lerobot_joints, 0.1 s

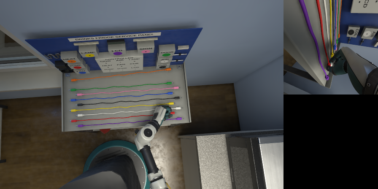R joints -20 18 99 -47 -61 23, 301 -473 12, -18 -77 -61, 97 -24 2, 1, tips 14 36 125, 15 60 127, 6 43 74, -10 40 66, -21 39 59. Torso joints 440. Base. Camera 236 -290 1270, 17 -6 -98, -32 -95 0
{"j1.pos": -20.1, "j2.pos": 18.0, "j3.pos": 98.8, "j4.pos": -46.6, "j5.pos": -60.5, "j6.pos": 23.2, "grip.pos": 1, "thumb_x.pos": 14.2, "thumb_y.pos": 35.9, "thumb_z.pos": 125.4, "index_x.pos": 15.2, "index_y.pos": 60.1, "index_z.pos": 127.3, "middle_x.pos": 6.1, "middle_y.pos": 43.5, "middle_z.pos": 74.3, "ring_x.pos": -10.1, "ring_y.pos": 40.0, "ring_z.pos": 66.3, "little_x.pos": -21.4, "little_y.pos": 39.1, "little_z.pos": 59.5, "t1.pos": 440.3, "forward.pos": 0.0, "left.pos": 0.0, "turn_left.pos": 0.0}

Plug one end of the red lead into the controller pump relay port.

{"j1.pos": -20.2, "j2.pos": 18.1, "j3.pos": 98.5, "j4.pos": -46.1, "j5.pos": -60.6, "j6.pos": 23.2, "grip.pos": 0, "thumb_x.pos": 17.2, "thumb_y.pos": 59.9, "thumb_z.pos": 114.4, "index_x.pos": 20.2, "index_y.pos": 34.1, "index_z.pos": 115.2, "middle_x.pos": 6.1, "middle_y.pos": 43.5, "middle_z.pos": 71.3, "ring_x.pos": -10.1, "ring_y.pos": 40.0, "ring_z.pos": 63.3, "little_x.pos": -20.4, "little_y.pos": 39.1, "little_z.pos": 56.5, "t1.pos": 440.1, "forward.pos": 0.0, "left.pos": 0.1, "turn_left.pos": 0.0}
